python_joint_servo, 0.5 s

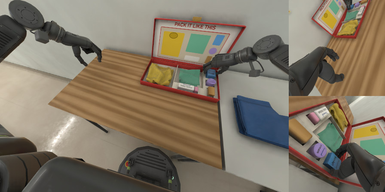R joints 96 43 -88 62 118 -60 -79, 661 -250 48, 32 -4 -95, 11 99 -1, 45, tips 15 17 124, 24 77 125, 6 77 125, -10 43 56, -22 41 51. L joints 109 79 -84 97 110 -73 -27, 484 383 164, 0 0 -100, -71 71 0, 53, tips 15 -13 125, 23 -81 126, 6 -81 125, -10 -40 66, -21 -39 60. Torso joints 188. Base. Camera 146 20 458, 53 16 -83, 24 -97 -4
right.servo_j([1.674, 0.743, -1.539, 1.084, 2.058, -1.041, -1.385])
right.gripper.move(0.045)
right.move_thumb(0.015, 0.017, 0.124)
right.move_index(0.024, 0.077, 0.125)
right.move_middle(0.006, 0.077, 0.125)
right.move_ring(-0.010, 0.043, 0.056)
right.move_little(-0.022, 0.041, 0.051)
left.servo_j([1.903, 1.372, -1.459, 1.685, 1.922, -1.268, -0.466])
left.gripper.move(0.053)
left.move_thumb(0.015, -0.013, 0.125)
left.move_index(0.023, -0.081, 0.126)
left.move_middle(0.006, -0.081, 0.125)
left.move_ring(-0.010, -0.040, 0.066)
left.move_little(-0.021, -0.039, 0.060)
torso.move(0.188)
base.move(0.000, 0.000, 0.000)

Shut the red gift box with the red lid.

right.servo_j([1.728, 0.775, -1.522, 1.138, 2.042, -1.089, -1.326])
right.gripper.move(0.059)
right.move_thumb(0.015, 0.010, 0.124)
right.move_index(0.024, 0.083, 0.125)
right.move_middle(0.006, 0.083, 0.125)
right.move_ring(-0.010, 0.041, 0.062)
right.move_little(-0.021, 0.040, 0.056)
left.move_thumb(0.015, -0.014, 0.124)
left.move_index(0.023, -0.080, 0.126)
left.move_little(-0.021, -0.038, 0.060)
